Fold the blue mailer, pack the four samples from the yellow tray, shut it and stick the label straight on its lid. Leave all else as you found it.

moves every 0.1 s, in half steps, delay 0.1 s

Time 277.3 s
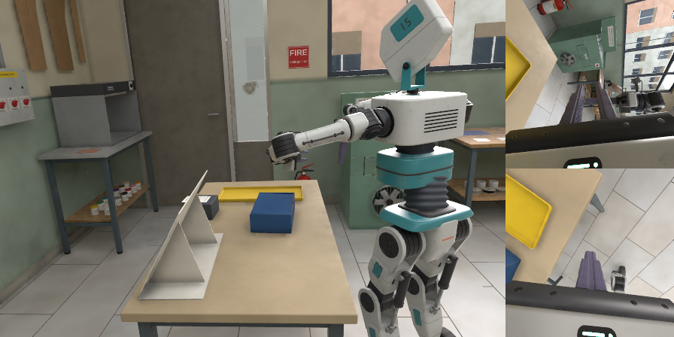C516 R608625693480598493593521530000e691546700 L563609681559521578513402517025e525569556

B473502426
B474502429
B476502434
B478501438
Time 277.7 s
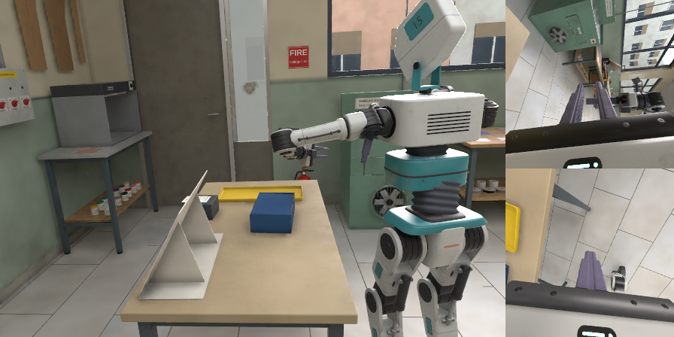C516 R636625690479598498597521509000e719546678 L590609689575521563516402514025e525569575

L498500500 B479501442
B480501447
B482501452
R498500500 L498500500 B485500458
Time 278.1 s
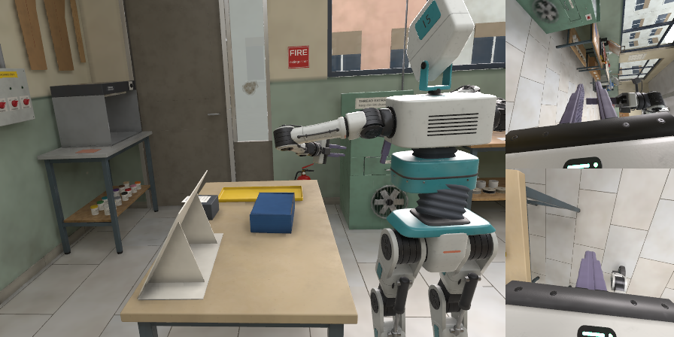C516 R657625684479598501597521492000e737546657 L611609691584521550518402511025e528569590

B487500463
B489500469
R498500500 L498500500 B491501475
B493500482
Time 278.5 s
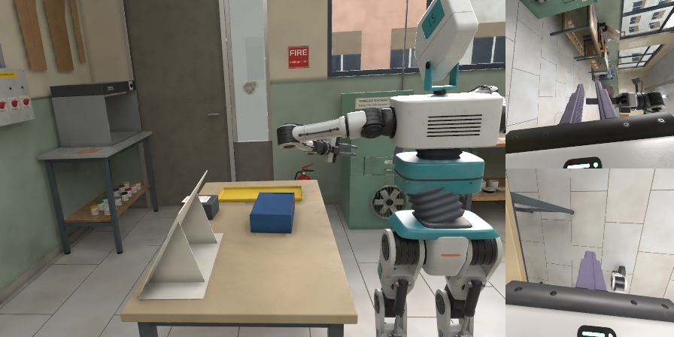C516 R669625679480598504596521482000e747546642 L624609691589521540519402509025e532569600

B495500488
L498500500 B498500494
B502500499
B508500500
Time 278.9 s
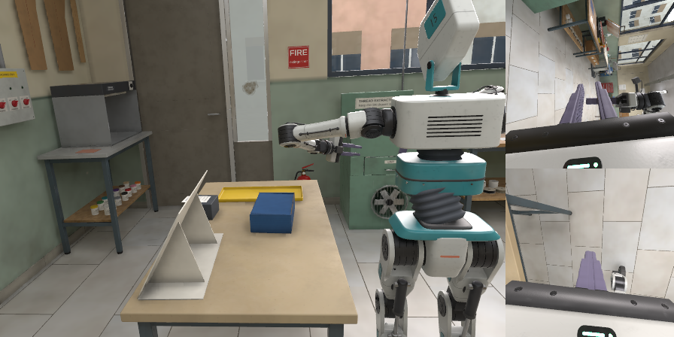C516 R672625677480598504595521479000e750546637 L628609690590521538520402508025e533569603

B515500500
B522500499
B529500499
B536500499
